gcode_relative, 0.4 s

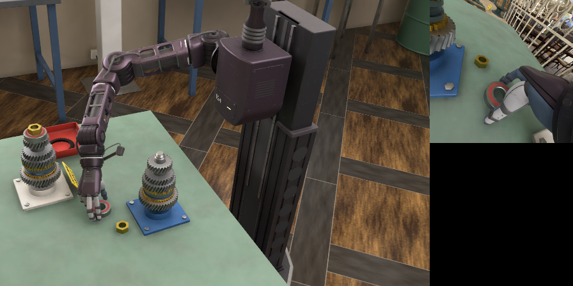R 533 45 13, -15 14 -98, 58 82 3, 76, tips 12 -6 105, 19 81 107, 5 84 105, -9 34 55, -18 33 50. Base. Camera 846 1045 992, -46 -68 -58, -86 50 10

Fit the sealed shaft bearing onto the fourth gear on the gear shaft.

G91 G1 X0.0 Y-0.5 Z-0.4 A0.0 B0.0 C0.0 S56.1
M100 (thumb) -0.1 12.1 0.0
M100 (index) 0.7 -9.1 -0.2
M100 (middle) -0.7 -13.3 -0.4
